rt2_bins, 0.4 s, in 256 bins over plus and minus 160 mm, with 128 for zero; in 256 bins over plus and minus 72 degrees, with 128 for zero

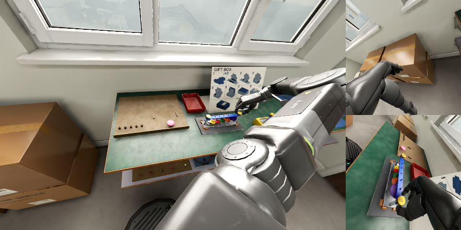R 136 -733 99, 0 0 -100, 78 62 0, 17, tips 15 25 124, 15 70 125, 6 43 73, -10 40 66, -21 39 59. L 450 241 249, 0 0 -100, -100 0 0, 96, tips 15 12 123, 21 -106 124, 4 -106 125, -13 -107 122, -28 -104 102. Base. Head -46 41. Camera 121 -62 559, 42 -54 -73, -71 -70 10

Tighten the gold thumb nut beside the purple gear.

0 128 128 125 128 128 164 210 128 128 128 128 128 128 128 128 128 128 128 128 128 128 128 129 128 128 128 128 128 0 128 128 128 128 128 128 128 128 128 128 128 128 128 128 128 128 128 128 128 128
